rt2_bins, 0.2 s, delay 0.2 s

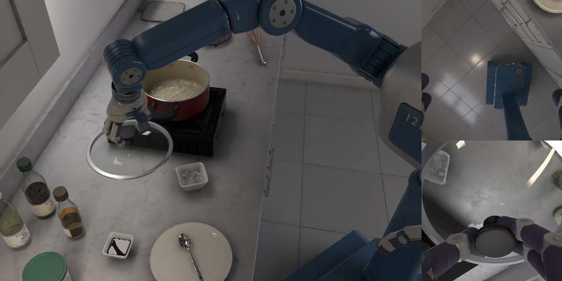R 665 -438 246, 0 -21 -98, 100 9 -1, 21, tips 0 -20 144, 12 13 145, -12 21 146. L 548 225 444, 0 0 -100, 0 -100 0, 126, tips 0 75 145, 12 -74 147, -12 -74 147. Camera 912 268 935, -40 -59 -70, -83 56 0

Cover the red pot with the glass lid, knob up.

0 103 109 139 132 128 94 244 128 128 128 128 128 128 128 128 128 128 128 128 128 128 128 0 128 128 128 128 128 128 128 128 128
